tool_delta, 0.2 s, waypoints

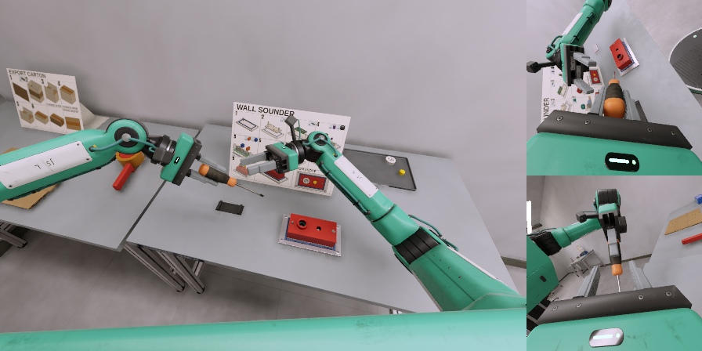R -39 409 391, -92 -2 -38, -36 39 85, 55. L -118 411 360, 77 64 3, -53 66 -53, 29. Base. Head -2 49. Camera 679, 0 75 66, 100 0 0

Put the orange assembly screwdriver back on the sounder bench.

R499500498500500500500 L501499501500500500471 B500500500 E500500
